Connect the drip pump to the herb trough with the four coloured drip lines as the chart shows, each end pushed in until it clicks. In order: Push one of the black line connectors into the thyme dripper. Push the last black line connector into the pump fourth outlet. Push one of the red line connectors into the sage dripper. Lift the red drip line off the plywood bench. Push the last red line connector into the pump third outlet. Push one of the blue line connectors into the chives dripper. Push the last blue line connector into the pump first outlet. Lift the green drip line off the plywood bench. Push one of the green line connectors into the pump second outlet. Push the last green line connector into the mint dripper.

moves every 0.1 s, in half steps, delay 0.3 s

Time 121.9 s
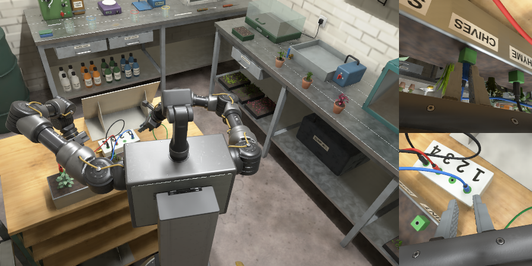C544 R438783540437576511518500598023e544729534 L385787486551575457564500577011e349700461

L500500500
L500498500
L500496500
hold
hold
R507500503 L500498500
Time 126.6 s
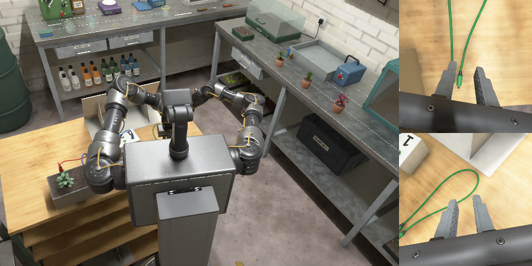C544 R480787575437577511518500598023e574727533 L475797535496598518597500525028e431694504

L498562498498496498500
L498560498498496498500e495558507
L498546498e491554506
L500534498500498500500e492544503
L500520498e494530503
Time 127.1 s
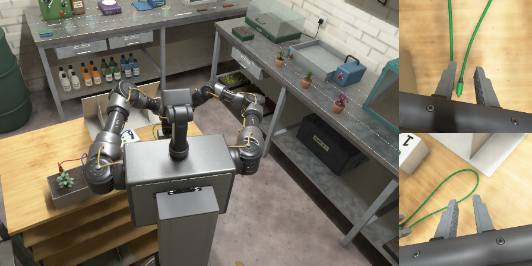C544 R480787575437577511518500598023e574727533 L474808535495599516596500527028e432703505

L500512498e492522501
L500508498500500500472e494512501
Le496508501
hold
hold
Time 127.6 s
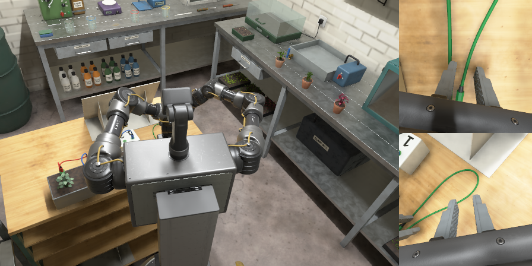C544 R480787575437577511518500598023e574726533 L474814535495599516596500528028e430712506

hold
R502502502
hold
R502500502 L506508501
hold
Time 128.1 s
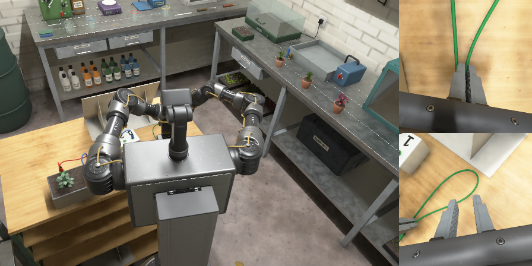C544 R479787575437577511518500598023e574727533 L473815535494599516596501528004e430713506

hold
hold
L506500501
L506490501
R498502500 L502470502
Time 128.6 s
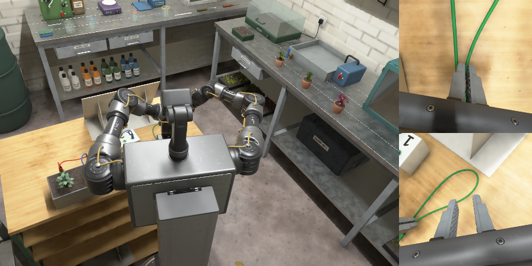C544 R480787575437577511518500598023e575727533 L473815535494599516596501528004e430713506

R498500500 L498444500
L498416500
R499498496500500500512 L496400501502500498500
R504496489500502500500 L499388504505498493500
R511494480500504498500 L497384507506496489500
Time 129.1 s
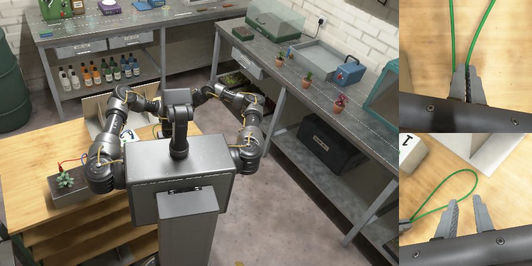C544 R480787576437577511518500598023e574727533 L474807535495599516596500528004e429709506

R519492460499506496500 L499382508509496484500
R525492438499510494500 L499380508511496482500e444424472
R529500415499514492500 L501380506512494479500e441428468
R529508403499514492500 L501378506514494475500e437436465
R520516411497514494500 L501380508513494473500
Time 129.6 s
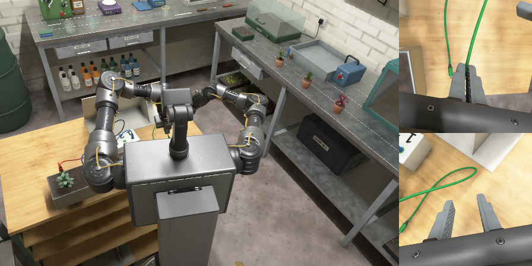C544 R482786570438578513521500598035e578727532 L474779537504598522595490530004e419690502

R507520428497512494500 L500380510513494473500
R495520452497508494500 L500380510515494471500
R491516473499504496500 L502378510515494469500
L502376510514494467500
R497502496500502500500 L501378508514494467500e443474458
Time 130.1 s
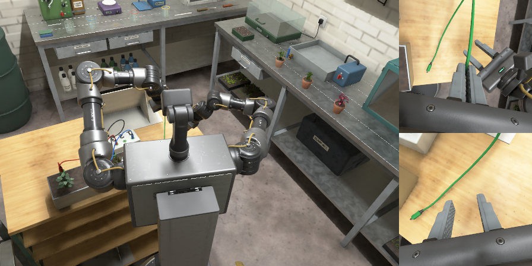C544 R487789549445581519533500595035e587729529 L474748538523591534588466532004e404675494

L503376508514494467500e445476457
L503378508514494467500e452482462
L501384508511496470500e464486468
L499392508510498476500
L495410507505498485500
